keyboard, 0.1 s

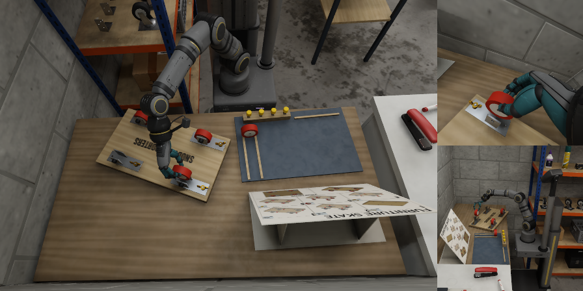R -166 737 280, 36 92 -13, -34 0 -94, 19, tips 13 22 104, 21 53 106, 6 53 105. Base. Camera 890, -5 90 44, 100 5 0

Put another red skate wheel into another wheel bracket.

> x14
